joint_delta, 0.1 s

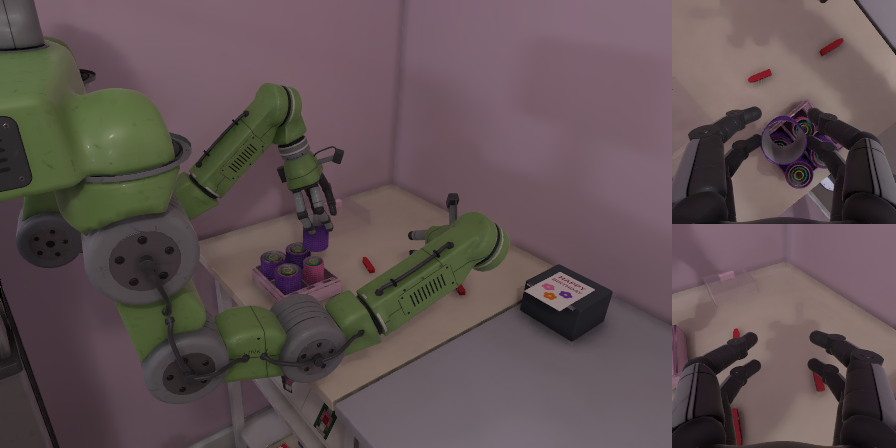R joints 10 8 55 49 85 -103 63, 672 -98 116, 44 73 -52, 85 -52 0, 57, tips 18 -37 146, 18 37 146, -18 37 147, -18 -37 146. L joints -10 -19 96 55 73 -151 127, 510 77 149, 26 -22 -94, -66 -75 -1, 50, tips 18 33 147, 18 -33 147, -18 -33 147, -18 33 147. Torso joints 567. Base. Camera -31 -724 654, 51 72 -47, 81 -58 1

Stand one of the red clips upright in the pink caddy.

R541630372393569535355501t500500500i500500500m500500500r500500500 L473474508524523481519499t500500500i500500500m500504500r500496499 B500500500
